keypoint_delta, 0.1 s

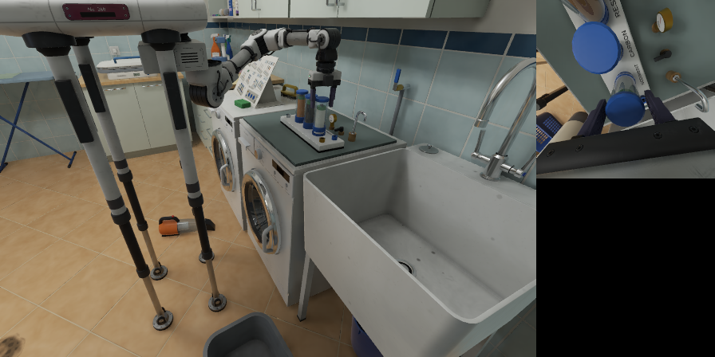R 206 290 998, 0 100 0, 98 0 20, 64. Base. Camera 1307, 0 53 85, 100 1 0

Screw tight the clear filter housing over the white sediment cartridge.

R500500500539500508461500492 B500500500
